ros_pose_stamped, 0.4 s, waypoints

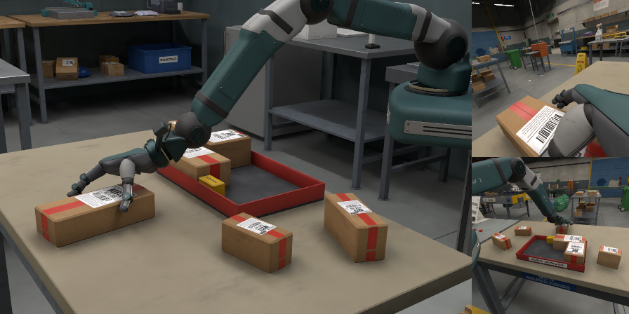R 665 488 909, 13 77 -63, 99 -17 0, 96, tips 16 -16 120, 21 110 121, 4 112 123. Base. Camera 86 1406 1358, 29 -90 -32, -95 -31 1
pose: {position: {x: 0.6649, y: 0.4877, z: 0.9087}, orientation: {x: -0.690, y: -0.581, z: -0.330, w: 0.278}}
gripper: {position: 0.0960}
thumb: {thumb_x: 0.0156, thumb_y: -0.0164, thumb_z: 0.1205}
index: {index_x: 0.0209, index_y: 0.1103, index_z: 0.1214}
middle: {middle_x: 0.0036, middle_y: 0.1117, middle_z: 0.1225}
base: {forward: 0.0000, left: 0.0000, turn_left: 0.000}

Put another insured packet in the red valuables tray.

pose: {position: {x: 0.6655, y: 0.4875, z: 0.8999}, orientation: {x: -0.690, y: -0.581, z: -0.331, w: 0.278}}
thumb: {thumb_x: 0.0141, thumb_y: -0.0169, thumb_z: 0.1203}
middle: {middle_x: 0.0036, middle_y: 0.1116, middle_z: 0.1225}
base: {forward: -0.0001, left: 0.0000, turn_left: 0.000}
